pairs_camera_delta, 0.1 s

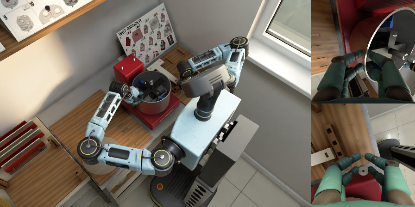R 184 -87 1477, 15 44 89, 46 76 -46, 7, tips 19 -12 129, 19 11 129, -19 18 131, -19 -18 131. L -97 -27 1304, 31 18 93, 62 -78 -6, 0, tips 19 8 131, 19 -6 130, -19 -6 130, -19 8 131. Base. Camera 1311, 1 -52 -85

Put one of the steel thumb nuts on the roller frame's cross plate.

R: position x=-27 y=-23 z=-72 rotation rx=-0.1 ry=+3.1 rz=+5.1 grip=-7 thumb thumb_x=+0 thumb_y=+5 thumb_z=-3 index index_x=+0 index_y=-8 index_z=-4 middle middle_x=+0 middle_y=-16 middle_z=-7 ring ring_x=+0 ring_y=+17 ring_z=-7 | L: position x=-1 y=+0 z=-2 rotation rx=+0.2 ry=+0.2 rz=-0.1 thumb thumb_x=+0 thumb_y=-16 thumb_z=-8 index index_x=+0 index_y=+20 index_z=-12 middle middle_x=+0 middle_y=+20 middle_z=-12 ring ring_x=+0 ring_y=-24 ring_z=-15 | base forward=+0 left=+0 turn_left=+0.0
